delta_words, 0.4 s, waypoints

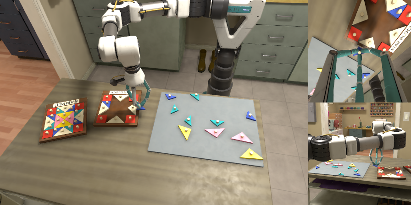R -112 693 626, 0 100 1, 11 -1 99, 7, tips 0 -10 199, 9 5 199, -8 5 199. Base. Camera 758, -5 73 68, 100 7 0

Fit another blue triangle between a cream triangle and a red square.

R left 50 down 11 near 2 ccw 3 close 7t500507497i490494496m509495496 B500500500
